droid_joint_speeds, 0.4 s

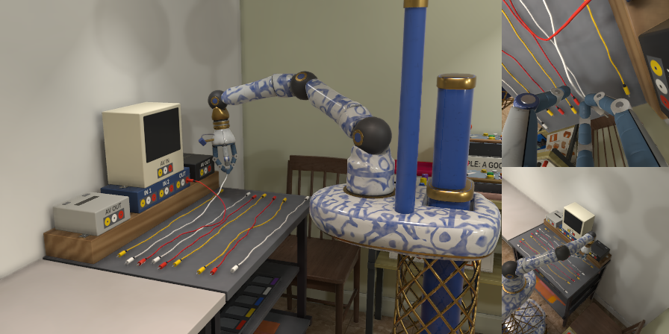R joints -140 -65 -125 61 -46 83 67, 608 -149 122, -13 5 -99, 49 -86 -11, 17, tips 0 -34 146, 7 4 145, -7 3 145. Torso joints 545. Base. Camera -211 1549 608, 38 -89 -25, -92 -39 -2

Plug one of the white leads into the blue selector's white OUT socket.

[-0.07, 0.19, 0.23, 0.14, -0.25, 0.26, -0.35, 0.99, 0.000, 0.000, 0.000, 0.000, 0.000, 0.000, 0.000, 0.000, 0.000, -0.002, 0.000, 0.000, 0.000]
